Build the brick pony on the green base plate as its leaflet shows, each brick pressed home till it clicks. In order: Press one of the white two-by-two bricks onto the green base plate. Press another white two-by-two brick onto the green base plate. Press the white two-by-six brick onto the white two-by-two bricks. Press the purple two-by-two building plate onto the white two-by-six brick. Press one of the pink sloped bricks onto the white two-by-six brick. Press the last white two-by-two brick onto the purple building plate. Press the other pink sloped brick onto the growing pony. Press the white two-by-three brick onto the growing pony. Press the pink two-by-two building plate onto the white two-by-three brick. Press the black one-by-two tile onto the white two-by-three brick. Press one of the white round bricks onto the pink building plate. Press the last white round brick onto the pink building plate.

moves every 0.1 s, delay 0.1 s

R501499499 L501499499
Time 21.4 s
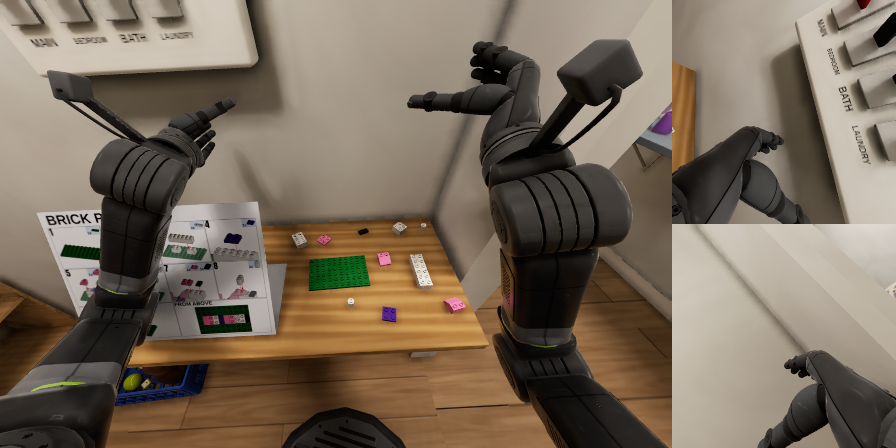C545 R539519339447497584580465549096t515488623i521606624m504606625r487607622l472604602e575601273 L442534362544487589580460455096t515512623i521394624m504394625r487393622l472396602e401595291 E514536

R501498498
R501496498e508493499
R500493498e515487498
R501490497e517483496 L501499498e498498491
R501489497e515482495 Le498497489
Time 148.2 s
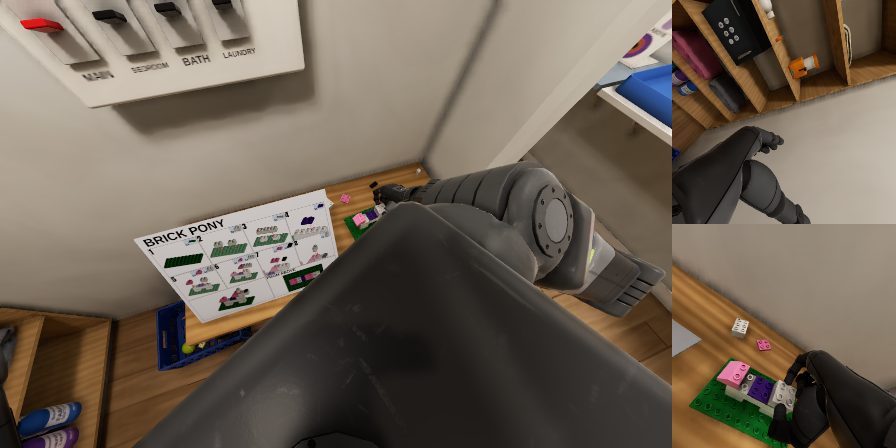C562 R539658348484599495461498592016t517525607i519567608m507545563r490543555l478542551e608589274 L342576271448486584581460543096t515512623i521394624m504394625r487393622l472396602e410611178 E456562

R499502500
R499503501
R499503501
R500504500
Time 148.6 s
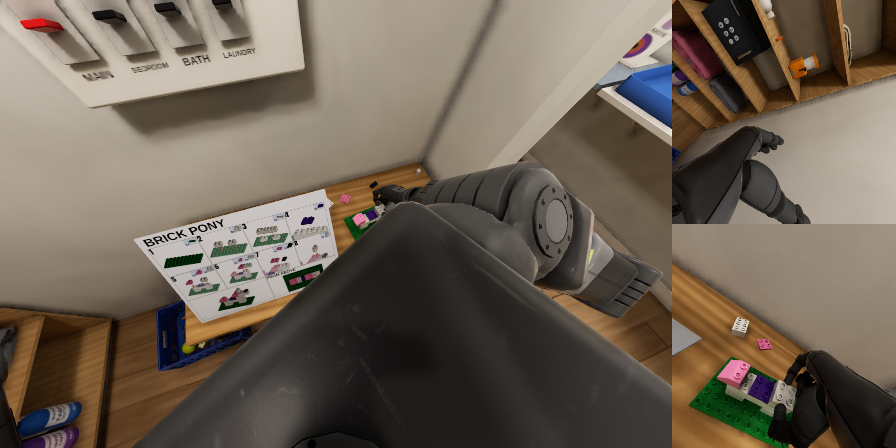C562 R538659348484599495461498592016t517525607i519567608m507545563r490543555l478542551e607589274 L342576271448486584581460543096t515512623i521394624m504394625r487393622l472396602e410611178 E456562

hold
hold
R500504500t500514495i502483491
R500505500t500515495
R500506500
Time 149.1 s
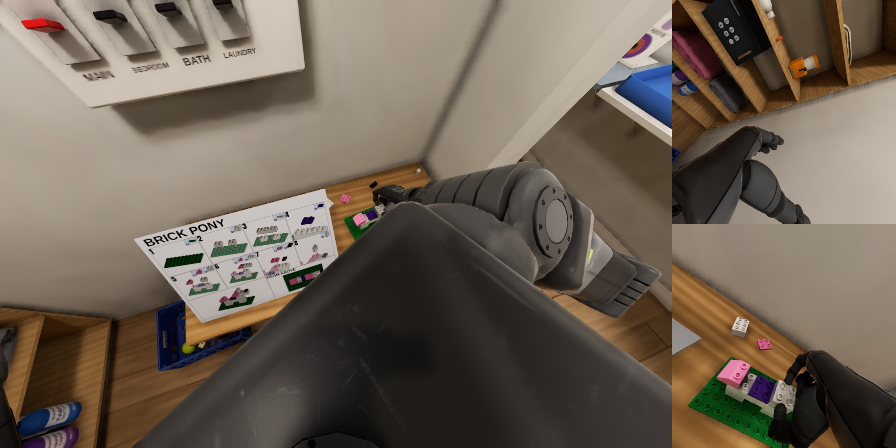C562 R538660348483599495461498592016t517525607i518567608m507545563r490543555l478542551e607589274 L342576271448486584581460543096t515512623i521394624m504394625r487393622l472396602e410611179 E456562

R500508500
R501508499
R501509499
R501510499
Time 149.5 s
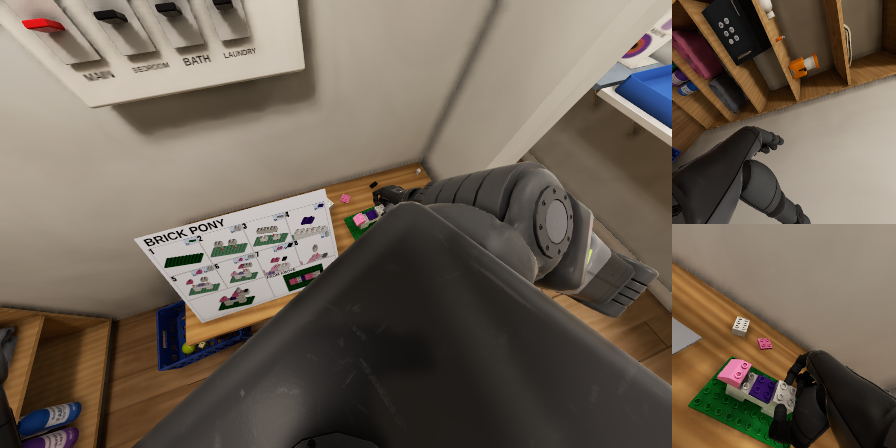C562 R538660349483598496461497592016t517525607i518567608m507545563r490543555l478542551e607590274 L342576271448486584581460543096t515512623i521394624m504394625r487393622l472396602e410611179 E456562

R502510499
hold
hold
hold
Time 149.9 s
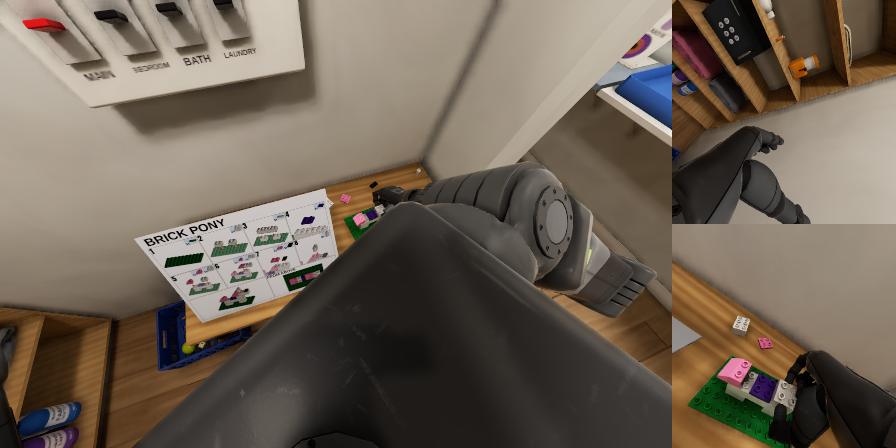C562 R538661349483599496461497592016t517525607i518567607m507545563r490543555l478542551e607590275 L342576271448486584581460543096t515512623i521394624m504394625r487393622l472396602e410611179 E456562

hold
R501506499t500508498i501491497
R501505499t500499500i500499500
R501504499i500501500
R500502500t500498500i500502500
R499498501t500497500i500502500
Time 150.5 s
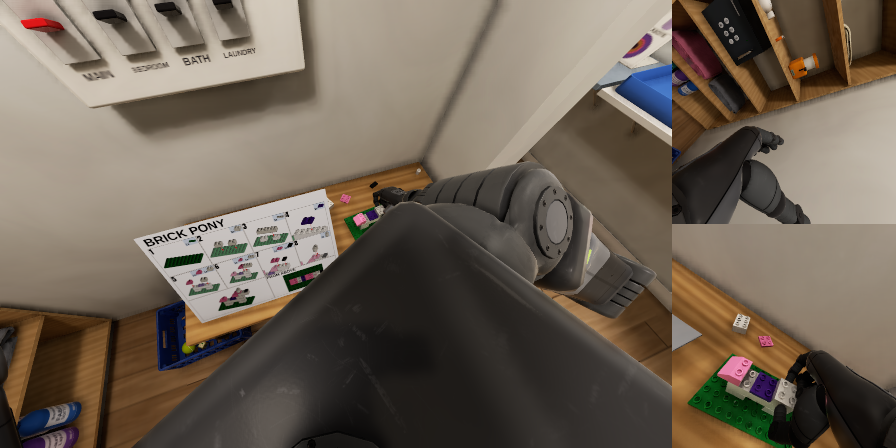C562 R539662348484599495461498592018t517524607i518568607m507545563r490543555l478542551e607590274 L342576271448486584581460543096t515512623i521394624m504394625r487393622l472396602e410611178 E456562

R498497500t500497500i500503500
R499497500t499494500i499507500m500499504r500498504l501498502
R499497501t499498500i499504500m500498507l500499503
R499490501t499497500i498505500m500498507r500498507l501498506
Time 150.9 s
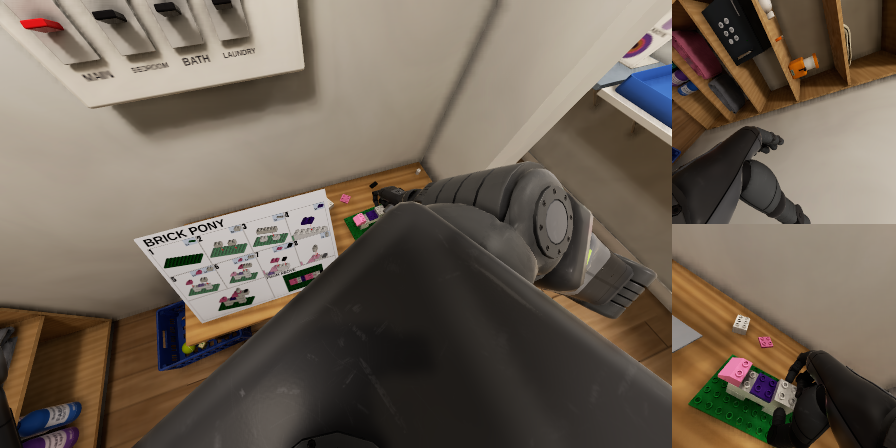C562 R539661348484599495461498592025t517519607i517573607m507544565r490542557l478541552e607590274 L342576271448486584581460543096t515512623i521394624m504394625r487393622l472396602e410611178 E456562

R499482502i499503500m500500506r500500504l500499504
R500478506500498499500m500501505r500500503
R500479512500495498500r500500502l500500502
R499484527500487496500e507483538
